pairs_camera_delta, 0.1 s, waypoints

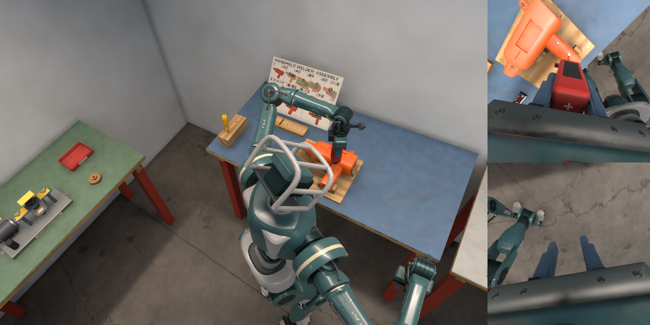R 578 453 1223, 12 59 80, 84 37 -40, 38. L 399 -52 1458, 11 59 80, -10 81 -58, 42. Base. Camera 1471, -12 -59 -80

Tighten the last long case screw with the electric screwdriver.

R: position x=-1 y=+1 z=+1 rotation rx=-0.3 ry=+0.2 rz=-0.2 | L: position x=-1 y=+0 z=-1 rotation rx=-0.1 ry=-0.2 rz=-0.2 grip=-10 | base forward=+1 left=+0 turn_left=+0.0
